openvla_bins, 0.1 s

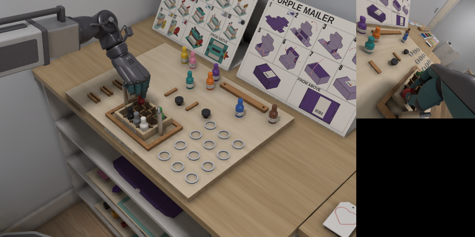R -117 -72 1255, -2 76 65, 79 41 -46, 0, tips 22 34 123, 22 59 122, 5 29 74, -9 31 82, -18 33 72. Base. Camera 868, -3 -74 -67

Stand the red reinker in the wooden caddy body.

128 128 128 128 128 128 21 129 127 128 128 128 128 128 128 128 128 128 128 128 128 128 128 128 128
